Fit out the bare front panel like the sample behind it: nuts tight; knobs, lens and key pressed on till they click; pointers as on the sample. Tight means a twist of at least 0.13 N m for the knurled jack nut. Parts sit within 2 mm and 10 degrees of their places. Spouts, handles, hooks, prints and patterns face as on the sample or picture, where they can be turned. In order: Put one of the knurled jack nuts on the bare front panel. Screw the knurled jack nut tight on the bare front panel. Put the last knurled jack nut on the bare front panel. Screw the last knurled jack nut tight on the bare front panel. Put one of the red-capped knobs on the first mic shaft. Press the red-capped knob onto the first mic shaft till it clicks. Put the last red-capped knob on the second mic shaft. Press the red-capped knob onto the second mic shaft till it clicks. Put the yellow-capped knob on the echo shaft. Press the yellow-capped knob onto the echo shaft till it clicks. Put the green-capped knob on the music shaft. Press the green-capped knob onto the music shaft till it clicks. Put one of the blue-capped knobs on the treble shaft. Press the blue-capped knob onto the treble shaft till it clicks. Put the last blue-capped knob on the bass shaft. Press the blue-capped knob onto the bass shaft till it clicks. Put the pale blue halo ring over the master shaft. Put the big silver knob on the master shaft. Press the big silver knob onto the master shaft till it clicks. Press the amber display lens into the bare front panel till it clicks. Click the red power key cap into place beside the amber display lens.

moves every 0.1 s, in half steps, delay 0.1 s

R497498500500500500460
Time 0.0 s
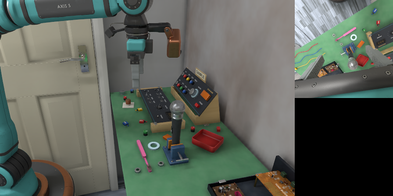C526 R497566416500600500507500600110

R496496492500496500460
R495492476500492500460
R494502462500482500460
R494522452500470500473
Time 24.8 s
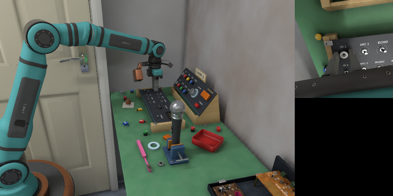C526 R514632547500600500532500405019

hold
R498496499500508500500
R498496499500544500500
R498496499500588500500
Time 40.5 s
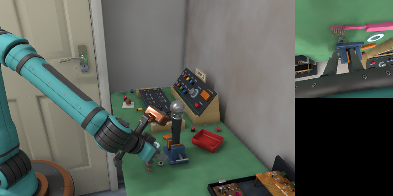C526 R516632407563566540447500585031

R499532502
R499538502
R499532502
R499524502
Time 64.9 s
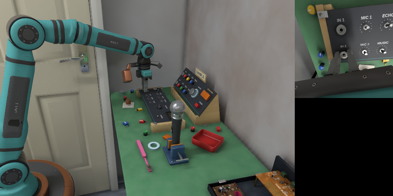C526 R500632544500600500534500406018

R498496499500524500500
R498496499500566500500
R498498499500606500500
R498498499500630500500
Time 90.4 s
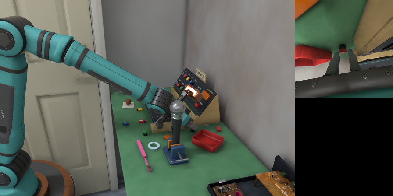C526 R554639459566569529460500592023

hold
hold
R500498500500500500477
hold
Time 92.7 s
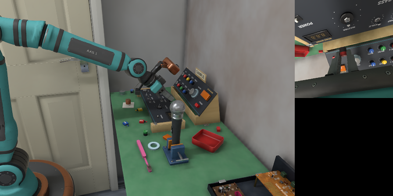C526 R530618494571570509487500599016

R422498602500532500500
R421502606500530500500
R420506608501526498500
R421514606501518498500
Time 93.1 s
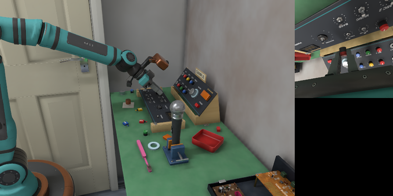C526 R519618509572570498502500600016

R425520601
R438528584
R455530561
R473524535
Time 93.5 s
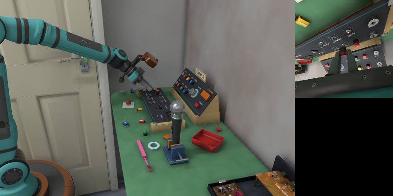C526 R506623527572569492510500599016

hold
hold
hold
hold
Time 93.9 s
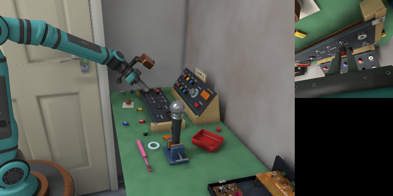C526 R504625531572569493510500599016

hold
hold
R500496497
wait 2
R498504496
R498512496
R498518496
R498520499
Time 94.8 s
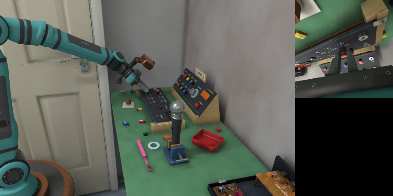C526 R504626530572569493510500599016

hold
hold
R500500497
hold
hold
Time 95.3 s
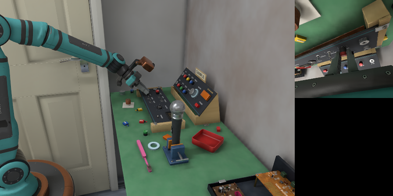C526 R504629530572569493510500599016

R500498497500500500510
R500498497500500500506
hold
hold
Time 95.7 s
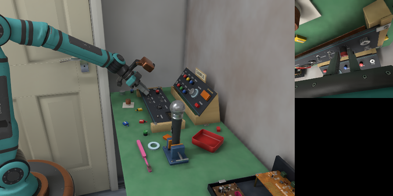C526 R504629530572569493510500599022

R497488500
R496472499
R496464499
R497468498
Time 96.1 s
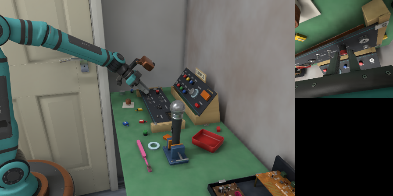C526 R504627530572569493510500599022

R497480498
hold
hold
hold
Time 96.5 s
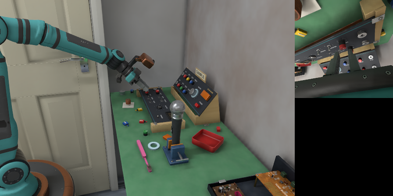C526 R504624530572569493510500599022

R498496499500500500478
hold
hold
hold
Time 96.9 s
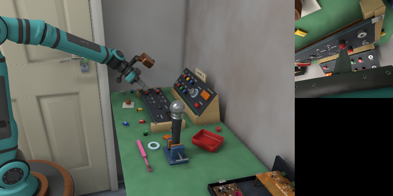C526 R504624530572569493510500600000

R498502499
R500510497
R501516498
R504520498
R504522498
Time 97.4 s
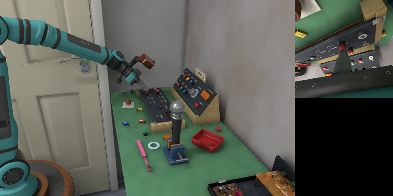C526 R504625530572569493510500599000

R507530498
R507532498
hold
hold
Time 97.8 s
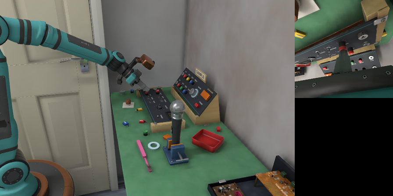C526 R505626530573568493510499600000

hold
R500508497
R497488498500498507500
R499470502498488509500
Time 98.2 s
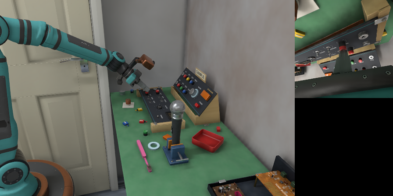C526 R505626530573568493510500600000

R500454507500478510528
R504450518501466511500
R511462531501458511500
R520476540500454513500
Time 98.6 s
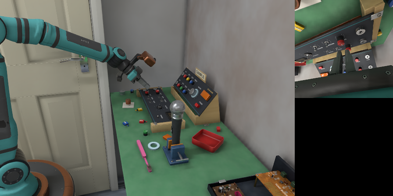C526 R505621531570571500500500600019

R520484546499452512500
R522488547499452512500
R520492546497452510500
R522496547497452510500
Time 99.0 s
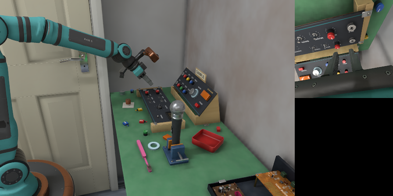C526 R509618539561577518471500596028

R523498545494452511500
R520500546494452511500
R520502546494452511500
R519504545494452511500
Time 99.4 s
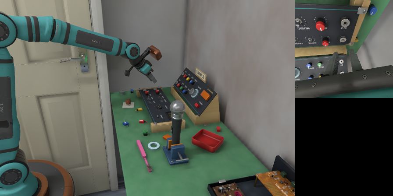C526 R513618547549581531447501585028

R520508543493452510500
R518508542493450510500
R518512542491450508500
R518512539492452507500
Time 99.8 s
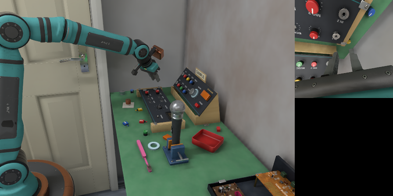C526 R517620554535585538426500567028

R518516539491452505500
R516520535491452505500
R516524532490452507500
R514530528490454507500
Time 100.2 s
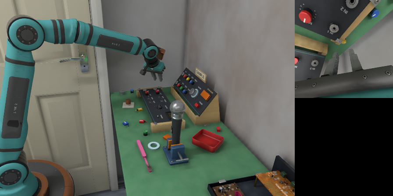C526 R520623561521589541410501544028

R512534524489454504500
R507538518490454503500
R503538510490458503500
R499528504493470502500
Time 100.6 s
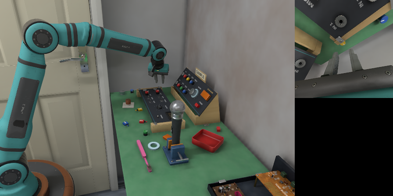C526 R522628565509591540402500522028

hold
hold
hold
hold
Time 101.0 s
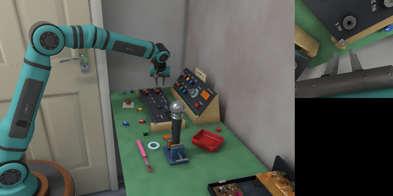C526 R522632565503593538400500509028

R498508499
R498518499
R498530499
R498536499
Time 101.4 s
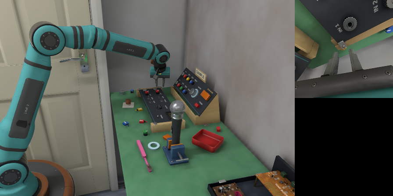C526 R522634565503593538400500509028

R498532499
R498522499
R498510499
R498504499498500499500
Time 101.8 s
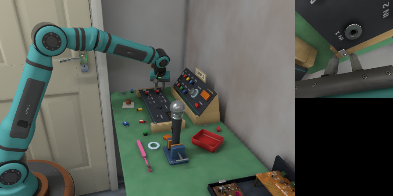C526 R522640565503593538400499509028

hold
R498498499500500500472
hold
hold
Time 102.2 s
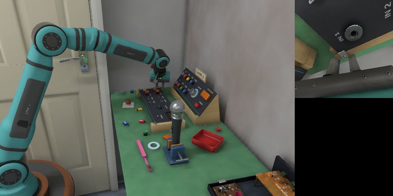C526 R522640566503593537400500509016

hold
hold
R497496498
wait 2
R497478498500504500500
R497460498500510500500
R500442497500524497500
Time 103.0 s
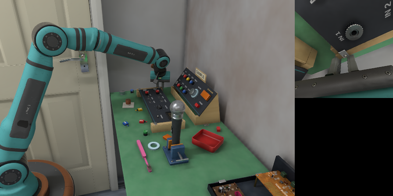C526 R522639565503593537401499510016

R502438497500536497500
R504440495501544498500
R502442491500548500500
R501444483500550500500
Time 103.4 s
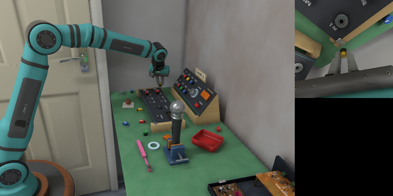C526 R523630565511593536404500529016

R499446472500550500500
R499454462501550498500
R497460455501550498500
R496466449498550499500
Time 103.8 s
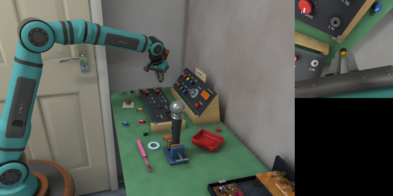C526 R523621560522593531419500558016

R496472446498548499500
R497478442498548499500
R495482441500548500500
R496486439500550500500
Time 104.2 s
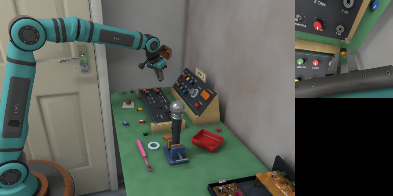C526 R523618552528593524435500576016

R495490438500550500500
R495494438498550499500
R495496438498550499500
R493500437498550499500
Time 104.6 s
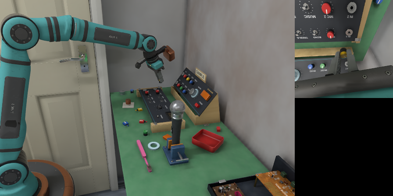C526 R522617541535593514463500593016

R495504438500550500500
R492506438500548500500
R492512441500548500500
R493518444498550499500
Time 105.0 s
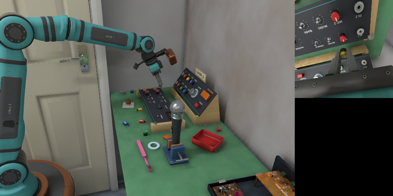C526 R521618532537593505486500599016

R493526447498550499500
R493534457498548499500
R494536468500544500500
R496526479500530500500
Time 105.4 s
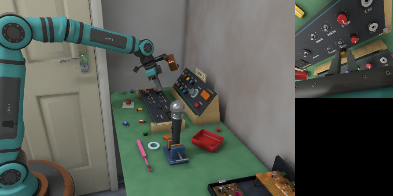C526 R520623524537593495514500599016

hold
hold
hold
hold
R499506502
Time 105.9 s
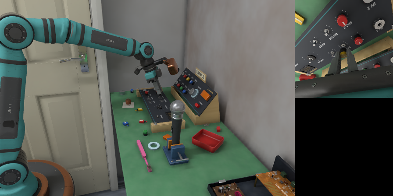C526 R520626522536593491524500597016

R499514502
R499520502
R497520500
R498514499
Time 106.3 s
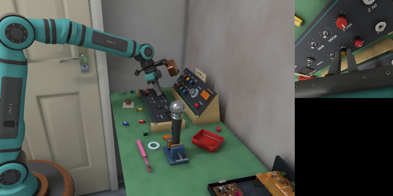C526 R520629523537593491524500597016

hold
hold
R498500499500500500510
R498500499500500500506
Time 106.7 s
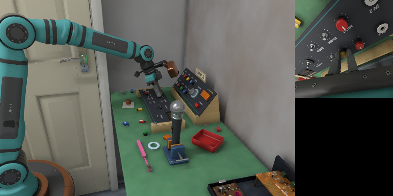C526 R520630523537593491524500597025

R498496499
R502478497
R505464496
R506462495
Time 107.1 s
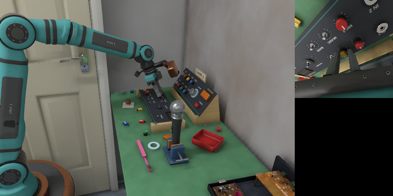C526 R521628523537593491524500597022

R504472495
hold
hold
R498496499
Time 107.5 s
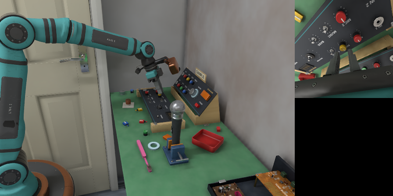C526 R521625522537593491524500597022

R498496499500500500478
hold
hold
hold
R498500499
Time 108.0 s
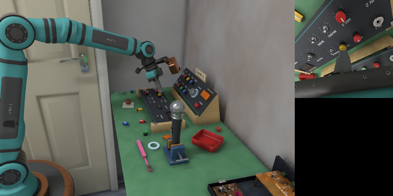C526 R521625522536593491524500597000

R498506499
R498512499
R501516498
R501518498
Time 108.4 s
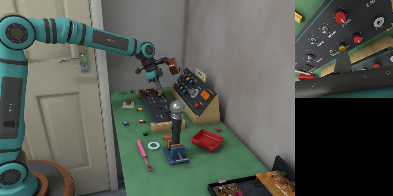C526 R521626523537593491524500597000

R502522497
R502528497
R505534496
R505536496
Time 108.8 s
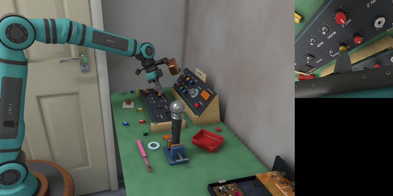C526 R521626522537592491524500597000

hold
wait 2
R501514498
R496492495
R492462474498492496500
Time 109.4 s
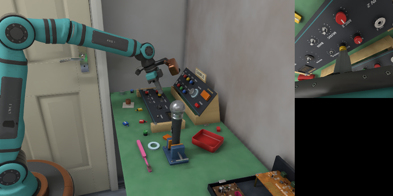C526 R521626522537593491524500597000

R486434446497482490528
R476422413499474484500
R470434391499468482500
R469458380499466479500
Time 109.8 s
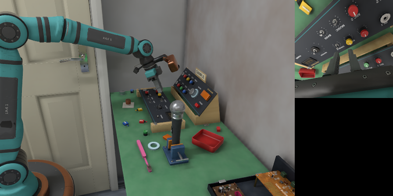C526 R519618514542591494514500599028

R468472374499466479500
R466484373500464480500
R465492372500464480500
R465500372503464480500
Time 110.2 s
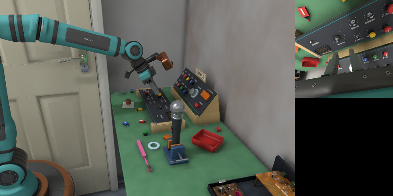C526 R514614493552585504494500600028

R465506375503466480500
R466512380503468480500
R468520387503468482500
R471528397503470482500
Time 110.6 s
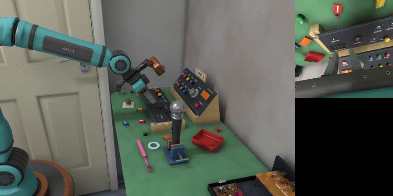C526 R509615473560579516474499597028

R473536404505470484500
R475548415505472484500
R478558427507472485500
R485560448505476486500
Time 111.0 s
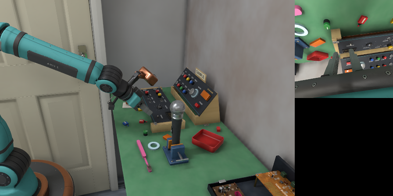C526 R504622458563572529458500591028

R490556467504480488500
R494540485
R496520495
hold
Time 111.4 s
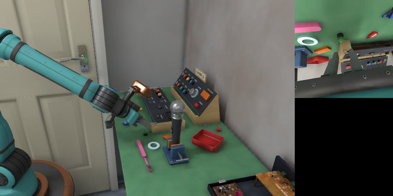C526 R503631452563568537449500586028

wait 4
R499498502
hold
R498498503
hold
hold
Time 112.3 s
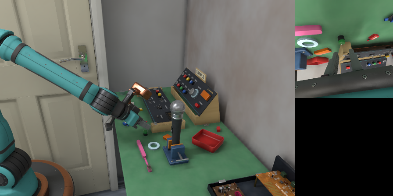C526 R503631453563568537449500586028

hold
R498510499500498500500
R498520499
R498532499
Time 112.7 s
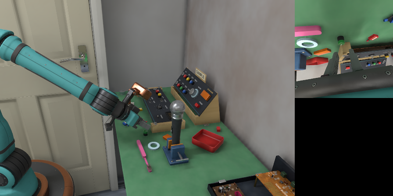C526 R502632453563568538449500586028

R500536500
R499534502
R497526500
R497514500
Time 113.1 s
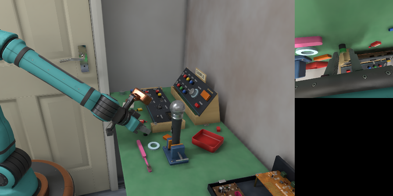C526 R503639453563568538448500586028

hold
hold
R500498500500500500472
hold
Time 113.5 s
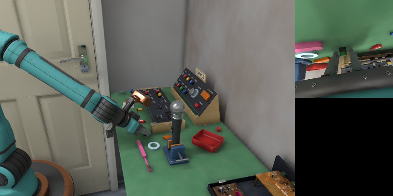C526 R503639453563568538448500586028

hold
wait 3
R498476503
R499452512
R499426537
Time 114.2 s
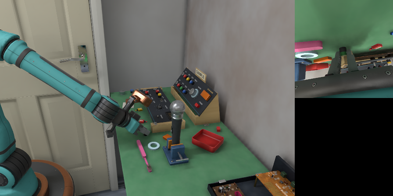C526 R503638453563568538448500586015

R500414566500498500500
R503420595500496500500
R504432614
R505448628503496500500
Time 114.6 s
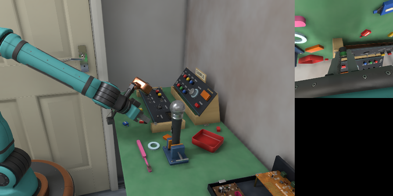C526 R503625464562568538447500585015

R505462635503496500500
R504472639
R503480641501496498500
R503490641501494498500
